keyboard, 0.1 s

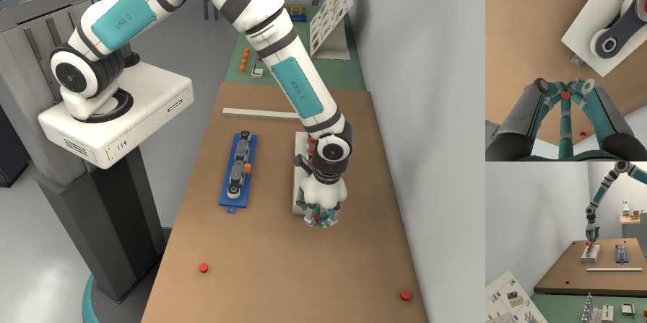R 184 701 534, 0 100 0, 92 0 -39, 14, tips 0 -15 146, 14 -5 146, 9 12 147, -10 12 147, -15 -5 147. Base. Camera 1620, 0 69 72, 100 0 0

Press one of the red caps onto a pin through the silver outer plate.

> a13 r4 w19 x14
